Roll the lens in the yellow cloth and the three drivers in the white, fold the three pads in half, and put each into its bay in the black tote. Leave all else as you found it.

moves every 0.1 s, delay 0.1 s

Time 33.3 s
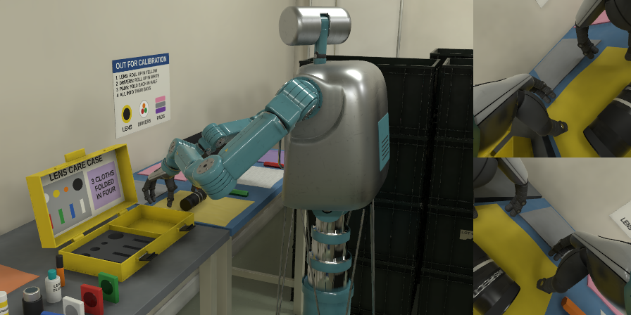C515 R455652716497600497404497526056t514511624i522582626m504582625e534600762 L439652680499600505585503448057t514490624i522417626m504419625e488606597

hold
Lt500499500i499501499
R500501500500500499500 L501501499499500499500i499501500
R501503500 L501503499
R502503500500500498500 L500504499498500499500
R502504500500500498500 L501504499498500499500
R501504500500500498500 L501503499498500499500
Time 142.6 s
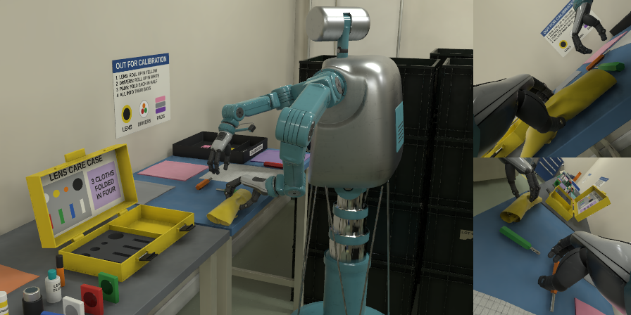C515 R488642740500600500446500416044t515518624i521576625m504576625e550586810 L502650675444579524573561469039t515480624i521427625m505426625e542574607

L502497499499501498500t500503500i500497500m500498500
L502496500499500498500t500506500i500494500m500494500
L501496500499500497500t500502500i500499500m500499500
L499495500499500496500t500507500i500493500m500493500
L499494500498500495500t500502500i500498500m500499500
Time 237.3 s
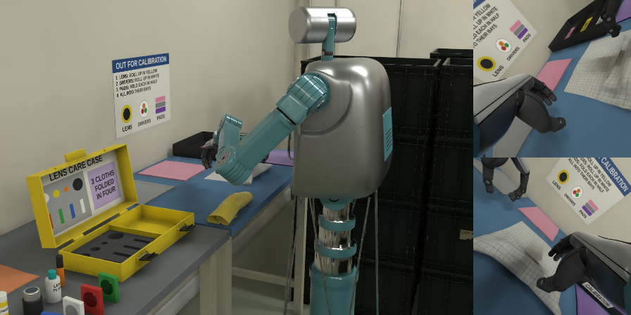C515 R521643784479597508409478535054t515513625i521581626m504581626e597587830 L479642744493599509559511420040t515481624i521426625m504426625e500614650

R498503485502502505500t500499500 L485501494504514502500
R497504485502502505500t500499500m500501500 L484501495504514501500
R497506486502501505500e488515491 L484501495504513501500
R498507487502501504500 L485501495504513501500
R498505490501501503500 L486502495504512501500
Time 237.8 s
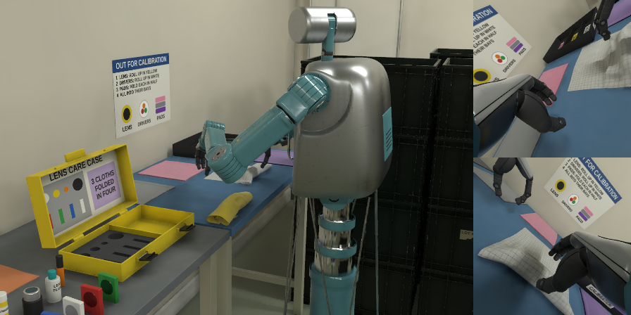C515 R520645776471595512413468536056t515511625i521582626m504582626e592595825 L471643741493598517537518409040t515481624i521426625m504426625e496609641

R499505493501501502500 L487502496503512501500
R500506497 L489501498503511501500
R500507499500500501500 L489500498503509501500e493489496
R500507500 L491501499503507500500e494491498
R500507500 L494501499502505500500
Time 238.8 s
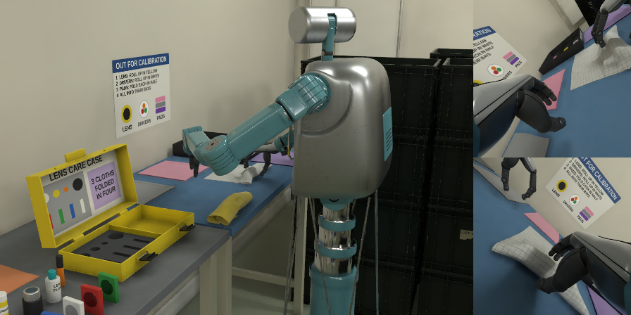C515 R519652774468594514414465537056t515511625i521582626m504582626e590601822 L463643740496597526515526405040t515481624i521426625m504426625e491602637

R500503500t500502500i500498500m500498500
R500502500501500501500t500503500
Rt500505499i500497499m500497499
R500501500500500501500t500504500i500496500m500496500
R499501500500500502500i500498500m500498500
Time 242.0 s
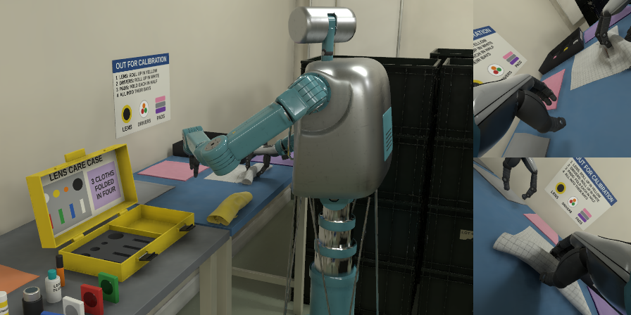C515 R519653774464592516415461536028t515525624i521567625m504568625e591603821 L463643740496597526515526405040t515481624i521426625m504426625e491602637

R497499501497500492500t500505499
R497498501496500491500
R497498501495500490500
R496498502495500489500
R495498502495500488500e489488505
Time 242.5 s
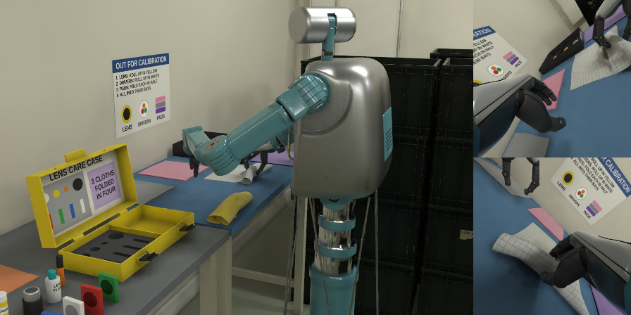C515 R518653774478597509411476538025t515527624i521566625m504567625e589600822 L463643740496597526515526405040t515481624i521426625m504426625e491602637

R495498503495500488500t500502500e488487505
R495498503494500487500
R495499502494500486500t500501500
R494499502494500486500i500501501
R494499502494500486500t500499500m500500501
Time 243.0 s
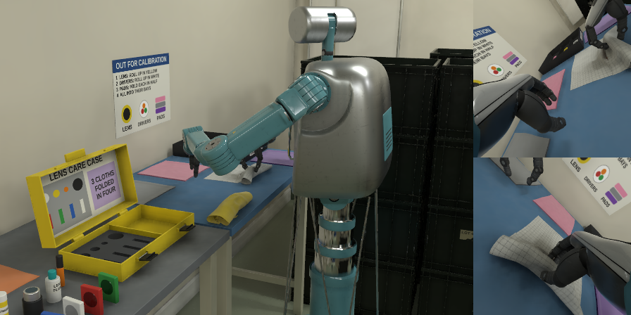C515 R516651775502600499408502539022t515528624i521564624m504565624e583594824 L464643740496597526515526405040t515481624i521426625m504426625e491602637

R494500502494500486500
R495501503494500486500
R495501503494500486500
R495502502494500486500
R494501502495500486500
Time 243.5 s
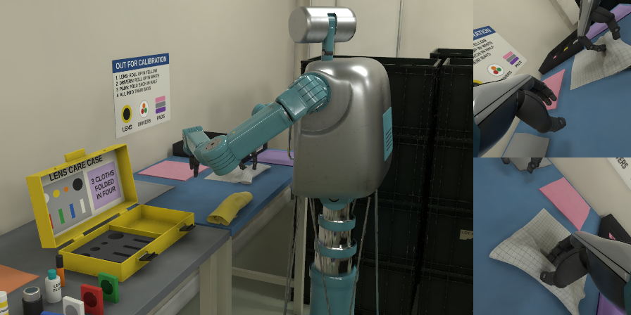C515 R514651776527595488412530537023t515526624i521566625m504563624e576591824 L463643740496597526515526405040t515481624i521426625m504426625e491602637

R495501502495500487500
R495501502495500488500
R495502502495500488500
R496502502495500489500e486496495
R496502502495500490500
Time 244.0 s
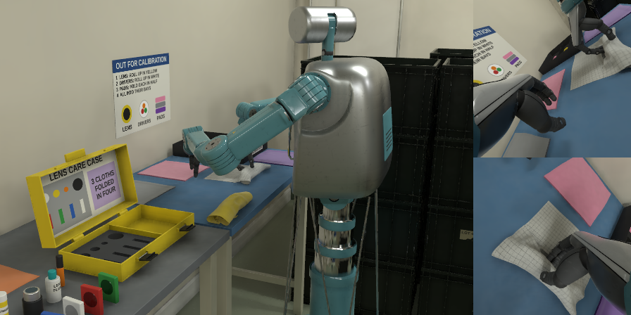C515 R512650776549585479422553533023t515526624i521566625m504562624e568589821 L463643740496597526515526405040t515481624i521426625m504426625e491602637

R497502502496500491500
R497502502497500492500
R498502501498500494500
hold
hold
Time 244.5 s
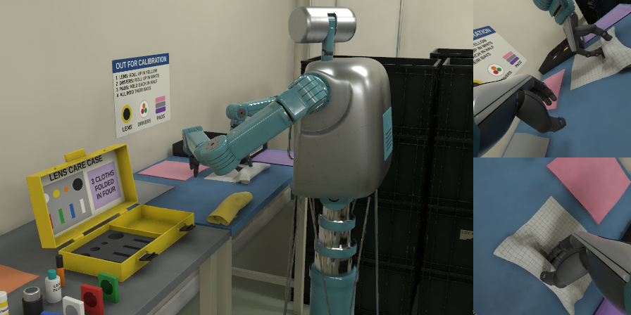C515 R511651777560575474431566530023t515526624i521566625m504562624e563589819 L463643740496597526515526405040t515481624i521426625m504426625e491602637

hold
Rt500504500i500498500m500502501
Rt500506499i500497499
Rt501509498i500495498m500500501
Rt501510497i500494498m500499500
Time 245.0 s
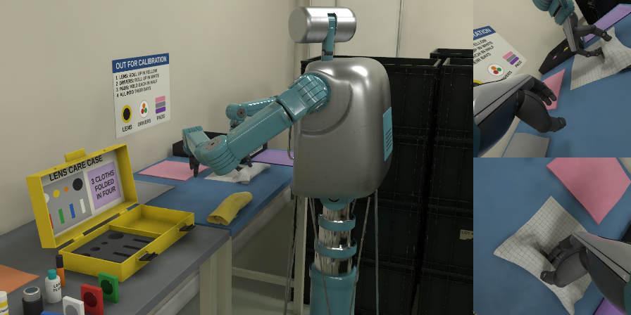C515 R511650777560576474431566530021t515528624i521564625m504562624e562589819 L463643740496597526515526405040t515481624i521426625m504426625e491602637

Rt501510498
R502502500
R501502500i499495499
hold
R499502501t501511497i499495499
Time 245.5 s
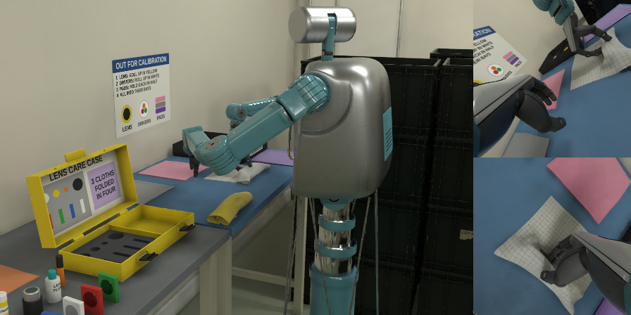C515 R511651777560576474430565530020t515528624i521564625m504562624e563589819 L463643740496597526515526405040t515481624i521426625m504426625e491602637

R498502501500500499500m500498500
R497502502i500494499
R496502502
R495501503500500500500
R494501503
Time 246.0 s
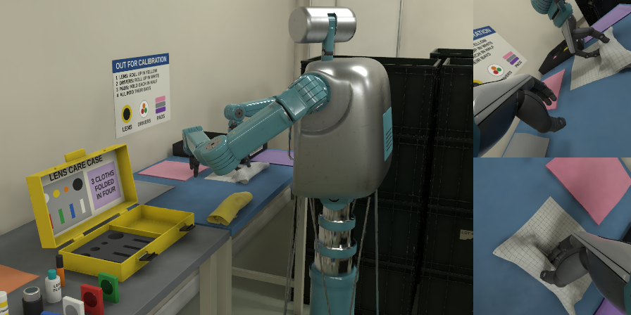C515 R510651778561575474431566529020t516528624i521563625m504562624e561589818 L463643740496597526515526405040t515481624i521426625m504426625e491602637

R494501503
R495501502500500500500
R495501502
R495501502
R496502502
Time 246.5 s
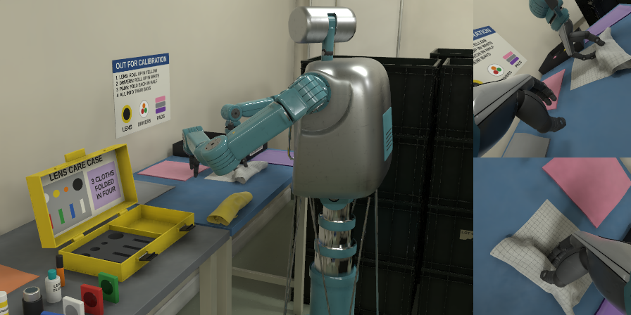C515 R507651779561574474432567529020t516528624i521563625m504562625e559589816 L463643740496597526515526405040t515481624i521426625m504426625e491602637

R496502502
R496503502
R495503502501500501500
R496503501
R497502501500500501500
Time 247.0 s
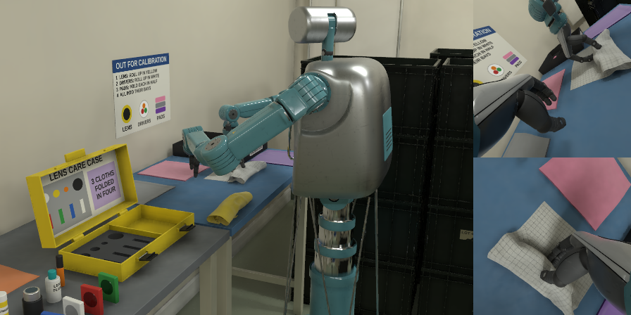C515 R504652780561575474431566530020t516528624i521564625m504563625e558589815 L463643740496597526515526405040t515481624i521426625m504426625e491602637

Rt500508498
Rt500504499i500497499m500499500
Rm500499500
hold
hold
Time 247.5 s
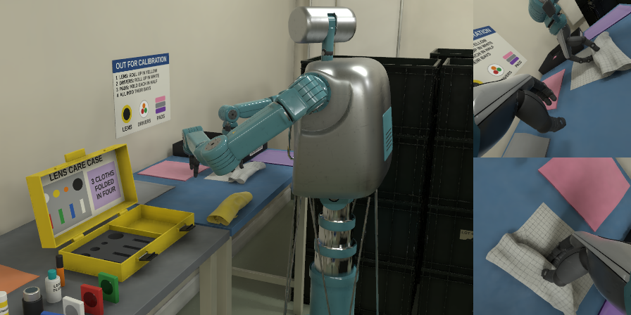C515 R504653780560575474431566530016t516532623i521562625m504562625e558589815 L463643740496597526515526405040t515481624i521426625m504426625e491602637

hold
hold
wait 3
R500500500502500503500
R499500501503500506500
R499500501503500508500t500502500i500499500m500499500
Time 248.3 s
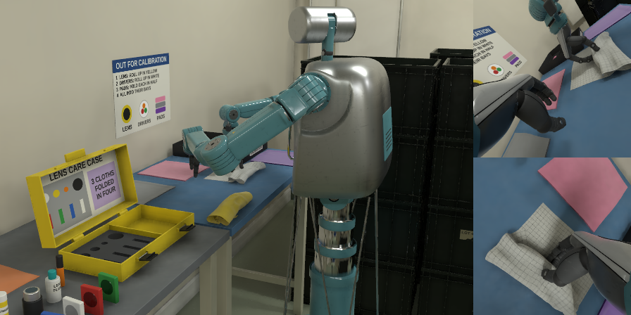C515 R503653780558578475429563531016t515532623i521562625m504562625e558589815 L463643740496597526515526405040t515481624i521426625m504426625e491602637

R499499500504500510500t500498501i500503500m500503500
R499499500504500510500t500495501i500505500m500504500
R498499500504500510500i500504501
R498500501504500510500t500495500i500504500m500504500
R498500501504500509500i500503500
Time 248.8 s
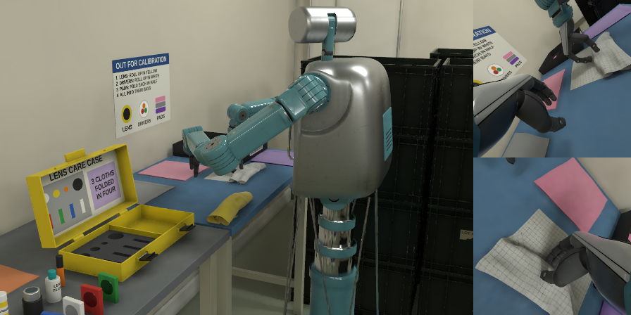C515 R502653781543588482419547535024t515528624i521566625m504566625e563589819 L463643740496597526515526405040t515481624i521426625m504426625e491602637

R498501501504500509500t500496500i500504500m500504500
R498501501503500509500
R498500501503500507500t500497500m500503500
R497500501502500504500t500498500i500502500
R496500501501500502500
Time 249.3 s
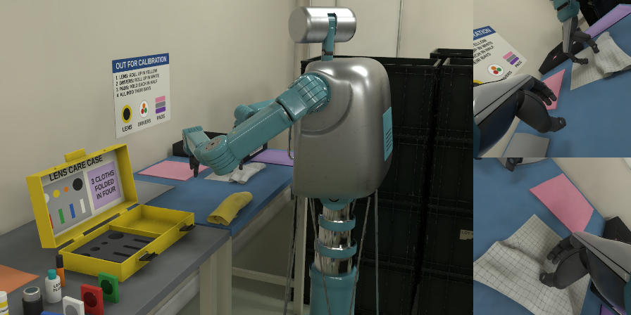C515 R500653782529595488413532537033t515523624i521570625m504571625e567590821 L463643740496597526515526405040t515481624i521426625m504426625e491602637

R496501502t500499500m500501500
R496500502500500501500t500499500i500501500
R496500502
R495500502
R495500502
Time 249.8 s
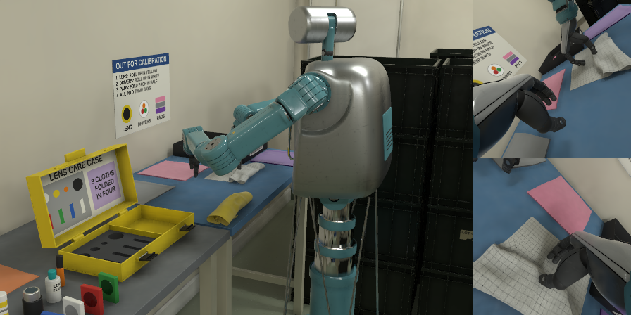C515 R498653783528595488412530537037t515521624i521572625m504572625e567590820 L463643740496597526515526405040t515481624i521426625m504426625e491602637

R495500502
R496500502501500501500
R495500502501500502500
R494500502501500502500
R494500503501500503500e499497501
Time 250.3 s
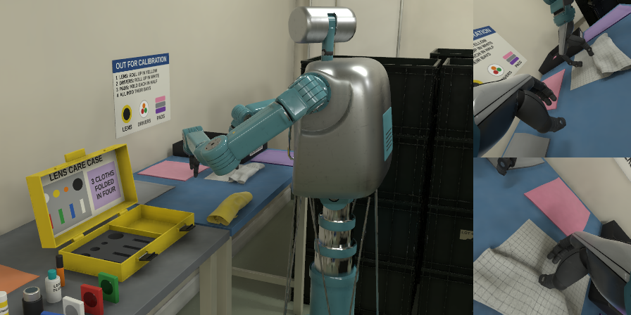C515 R495653784526596489412529538037t515520624i521572625m504572625e566590820 L463643740496597526515526405040t515481624i521426625m504426625e491602637

R494499502502500504500
R496498502502500505500
R497498501502500505500
R499497501502500506500
R500494500503500507500i500501500m500501500
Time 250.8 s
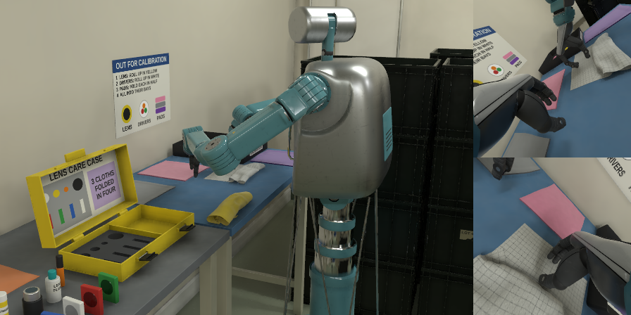C515 R493653785519598492410520538037t515521624i521572625m504572625e566590820 L463643740496597526515526405040t515481624i521426625m504426625e491602637

R501490500503500507500
R501487499503500508500t500499500m500501500
R501486500504500508500
R501486500504500508500i500501500m500501500
R501487499503500507500
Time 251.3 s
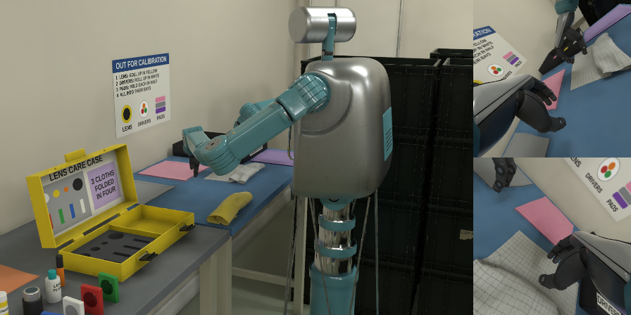C515 R492646785504600499408504539038t515520624i521573625m504573625e570589822 L463643740496597526515526405040t515481624i521426625m504426625e491602637

R501490500502500505500
R500495500
hold
hold
Rt505502501i500504500m500501500
Rt529516498i501519500m500513503
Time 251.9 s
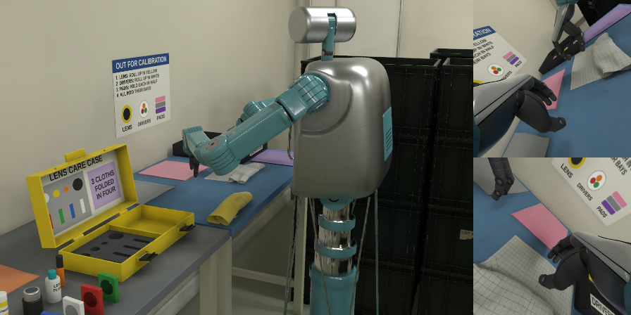C515 R492643785498600501408498539039t515520624i521574625m504574625e572589823 L463643740496597526515526405040t515481624i521426625m504426625e491602637

Rt548537486i503541493m500538501
Rt547555468i505557477m500560490
Rt520563456i504544477m501558479
Rt493552462m501535482
Rt488529478i501509492
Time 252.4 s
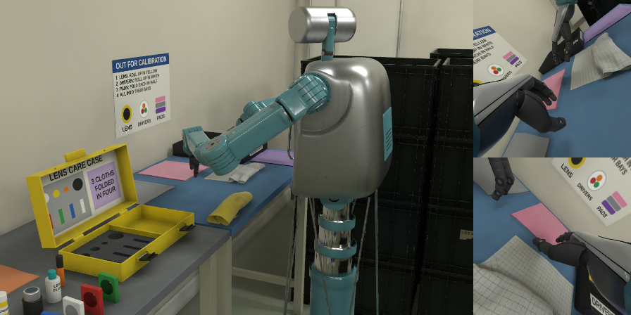C515 R492643785498600501408498539044t572573597i526631608m504633619e572589823 L463643740496597526515526405040t515481624i521426625m504426625e491602637

Rt488513491i501507493m500509492
Rt493504499m500507493
R504501499500500501500t496502500
R510504497501500503500t500500501i500501499
R516507495502500504500m500501499
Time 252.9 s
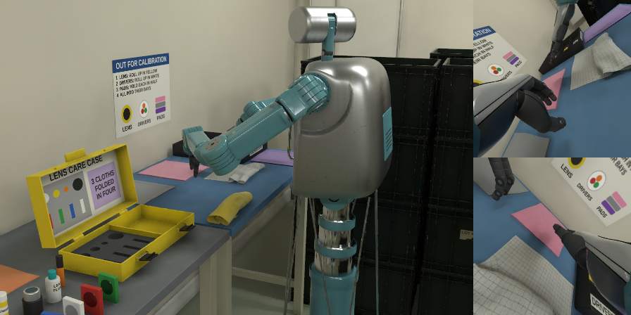C515 R493643785498600501408497539029t556604574i527643597m504652603e572589823 L463643740496597526515526405040t515481624i521426625m504426625e491602637

R520508493502500505500
R522509492503500506500t499501500e515506502
R524510492503500506500e516507502
R525511492503500507500e517509501
R525512492503500507500t499500500
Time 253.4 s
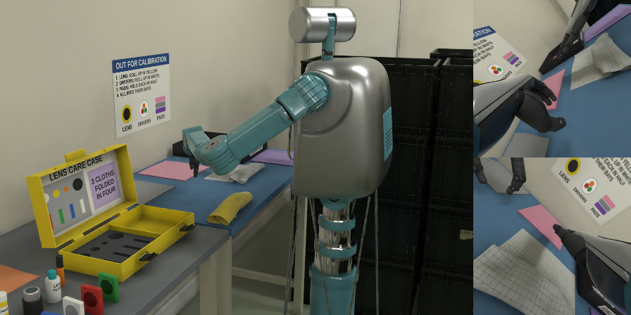C515 R503647781488599506409486539030t557604574i527644597m504654602e580593824 L463643740496597526515526405040t515481624i521426625m504426625e491602637

R523512492503500507500
R521512492503500506500
R519511493502500506500
R515510494502500506500t499501500
R512510495502500505500t501500500
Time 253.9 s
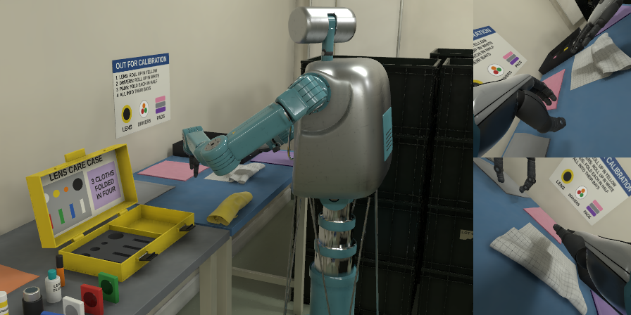C515 R515653777475596511412473538030t556604574i527644597m504653602e589599823 L463643740496597526515526405040t515481624i521426625m504426625e491602637

R509510496502500504500t501500500
R507511497502500504500t499500500
R506511498502500504500t501500500
R506510498502500504500t499500500
R506510497501500503500
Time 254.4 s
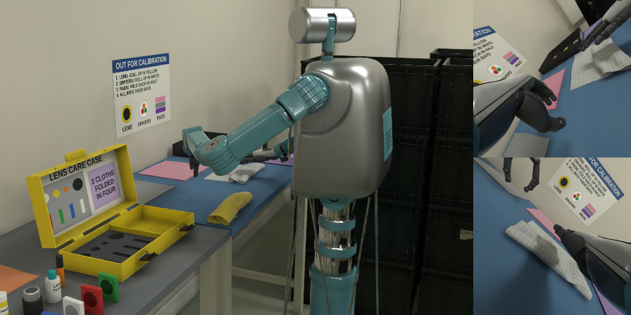C515 R519659776467593514414464537030t556604574i527644597m504653602e593603821 L463643740496597526515526405040t515481624i521426625m504426625e491602637

R504508498501500502500
R502506499501500502500
hold
R501502500
Re497498501
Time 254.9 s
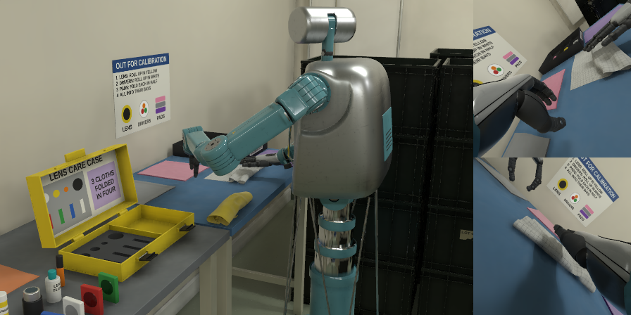C515 R521662775463591516416459536030t555604574i527644597m504653602e595606819 L463643740496597526515526405040t515481624i521426625m504426625e491602637

hold
hold
hold
R500501499
R501502499
R502504500500500499500
